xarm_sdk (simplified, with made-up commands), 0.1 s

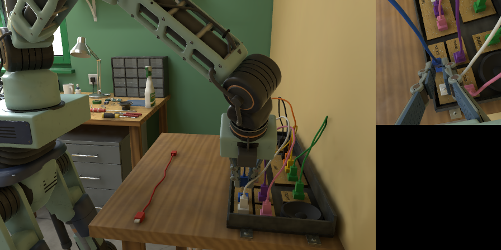R 580 -96 78, 0 56 -83, 100 1 0, 15. Base. Camera 567 -712 384, -17 94 -29, 98 17 -1
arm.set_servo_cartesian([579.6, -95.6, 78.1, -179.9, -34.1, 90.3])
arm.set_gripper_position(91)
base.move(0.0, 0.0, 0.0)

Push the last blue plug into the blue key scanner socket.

arm.set_servo_cartesian([579.3, -95.8, 68.1, -180.2, -34.1, 90.5])
arm.set_gripper_position(0)
base.move(-0.1, 0.1, 0.0)
